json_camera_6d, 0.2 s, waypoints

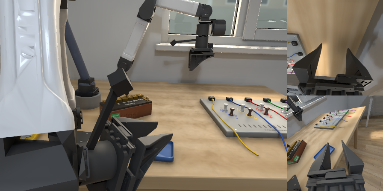R 27 62 356, 78 5 62, 56 38 -73, 38. L 223 -135 977, 0 96 28, 14 -28 95, 75. Camera 1071, 4 -95 -32
{"right": {"position": [0.027, 0.062, 0.356], "rotation": [0.275, -0.922, -0.272, 0.560, 0.383, -0.735], "gripper": 0.038}, "left": {"position": [0.223, -0.135, 0.977], "rotation": [-0.990, -0.037, 0.134, 0.139, -0.280, 0.950], "gripper": 0.075}}

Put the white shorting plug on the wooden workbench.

{"right": {"position": [0.027, 0.063, 0.366], "rotation": [0.221, -0.972, -0.081, 0.710, 0.217, -0.670], "gripper": 0.038}, "left": {"position": [0.223, -0.135, 0.977], "rotation": [-0.990, -0.037, 0.134, 0.139, -0.280, 0.950], "gripper": 0.075}}
